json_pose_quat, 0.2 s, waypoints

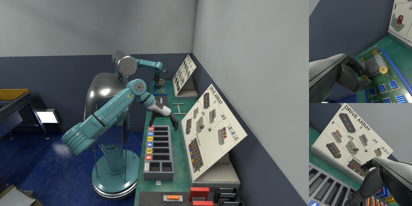R 339 -419 241, 0 0 -100, 94 -35 0, 96, tips 15 -12 123, 21 106 124, 4 106 125. L 478 483 66, 0 0 -100, 10 -99 0, 24, tips 16 -28 125, 24 -66 125, 6 -66 125. Base. Camera 221 -966 701, 13 85 -52, 99 -17 -3
{"right": {"position": [0.339, -0.419, 0.241], "rotation": [0.001, 0.821, 0.571, 0.001], "gripper": 0.096, "thumb": [0.015, -0.012, 0.123], "index": [0.021, 0.106, 0.124], "middle": [0.004, 0.106, 0.125]}, "left": {"position": [0.478, 0.483, 0.066], "rotation": [0.000, 0.999, 0.050, 0.002], "gripper": 0.024, "thumb": [0.016, -0.028, 0.125], "index": [0.024, -0.066, 0.125], "middle": [0.006, -0.066, 0.125]}, "base": [0.000, 0.000, 0.000]}

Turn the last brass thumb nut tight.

{"left": {"position": [0.478, 0.483, 0.063], "rotation": [0.001, 0.999, 0.049, 0.001], "gripper": 0.016, "thumb": [0.015, -0.034, 0.125], "index": [0.023, -0.060, 0.125], "middle": [0.006, -0.062, 0.125]}}
